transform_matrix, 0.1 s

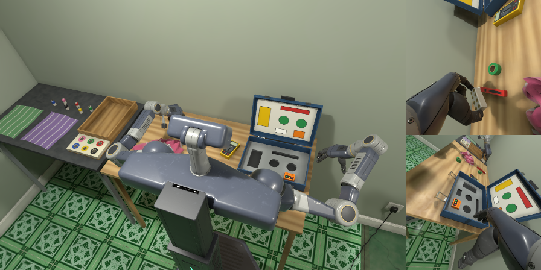R 450 -447 153, 0 0 -100, 28 96 0, 96, tips 15 -12 123, 21 106 124, 4 106 125, -13 107 122, -28 104 102. L 555 408 119, 31 26 -91, -64 77 0, 33, tips 14 -14 124, 15 -80 125, 6 -45 63, -10 -42 56, -22 -42 51. Base. Camera -428 -274 1250, 59 32 -74, 37 -92 -10
right matrix: -0.961 0.277 0.001 0.450 0.277 0.961 -0.003 -0.447 -0.002 -0.002 -1.000 0.153; gripper: 0.096; thumb: 0.015 -0.012 0.123; index: 0.021 0.106 0.124; middle: 0.004 0.106 0.125; ring: -0.013 0.107 0.122; little: -0.028 0.104 0.102
left matrix: -0.704 -0.637 0.313 0.555 -0.581 0.771 0.261 0.408 -0.408 0.002 -0.913 0.119; gripper: 0.033; thumb: 0.014 -0.014 0.124; index: 0.015 -0.080 0.125; middle: 0.006 -0.045 0.063; ring: -0.010 -0.042 0.056; little: -0.022 -0.042 0.051
base: 0.000 0.000 0.000

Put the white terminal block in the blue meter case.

right matrix: -0.961 0.277 0.002 0.450 0.277 0.961 -0.002 -0.448 -0.002 -0.001 -1.000 0.154
left matrix: -0.744 -0.582 0.330 0.540 -0.531 0.813 0.239 0.346 -0.407 0.002 -0.913 0.120; gripper: 0.018; thumb: 0.015 -0.032 0.121; index: 0.017 -0.062 0.122; middle: 0.006 -0.044 0.063; ring: -0.010 -0.041 0.057; little: -0.021 -0.042 0.051
